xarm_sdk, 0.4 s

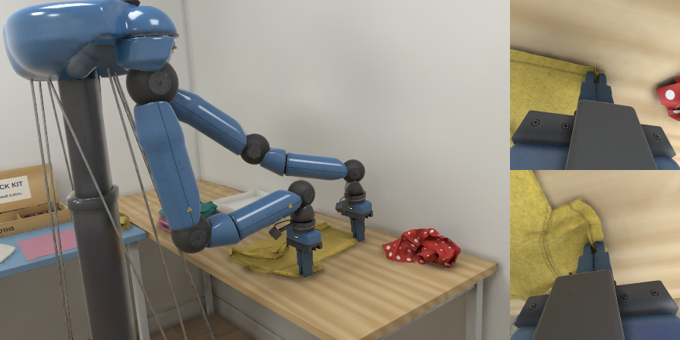R 432 -103 815, 0 1 -100, 43 -90 0, 6. L 670 100 815, 7 3 -100, 44 -90 0, 5. Base. Camera 121 -1303 1368, 15 97 -20, 98 -17 -7
right.set_servo_cartesian([431.9, -102.8, 814.5, -179.8, -0.4, 25.7])
right.set_gripper_position(54)
left.set_servo_cartesian([670.2, 100.4, 815.1, 179.8, -4.4, 25.9])
left.set_gripper_position(48)
base.move(0.0, 0.0, 0.0)

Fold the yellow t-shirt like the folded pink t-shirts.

right.set_servo_cartesian([430.5, -98.3, 811.4, -179.7, -0.1, 25.7])
right.set_gripper_position(67)
left.set_servo_cartesian([667.0, 105.3, 809.7, 180.0, -4.2, 25.8])
left.set_gripper_position(62)
base.move(0.0, -0.1, 0.0)
